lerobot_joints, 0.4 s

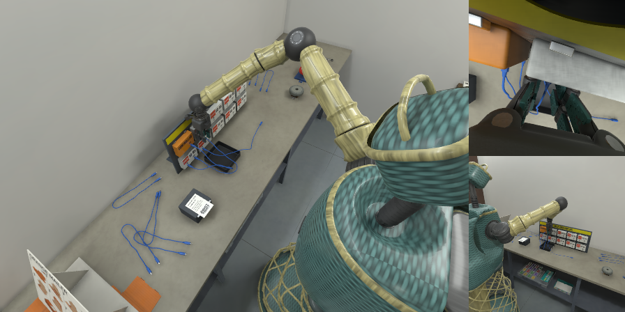R joints 119 36 38 93 -67 -56 42, 818 -275 972, 4 -1 -100, -4 -100 1, 26. Torso joints 710. Base. Camera 228 337 1912, 33 -49 -81, -86 -51 -4
{"j1.pos": 119.3, "j2.pos": 35.7, "j3.pos": 37.9, "j4.pos": 93.2, "j5.pos": -66.6, "j6.pos": -56.2, "j7.pos": 42.5, "grip.pos": 23, "t1.pos": 709.9, "forward.pos": 0.0, "left.pos": 0.0, "turn_left.pos": 0.0}

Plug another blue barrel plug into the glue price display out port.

{"j1.pos": 121.9, "j2.pos": 37.3, "j3.pos": 37.5, "j4.pos": 97.0, "j5.pos": -67.5, "j6.pos": -56.7, "j7.pos": 44.4, "grip.pos": 23, "t1.pos": 711.2, "forward.pos": 0.0, "left.pos": 0.0, "turn_left.pos": 0.0}
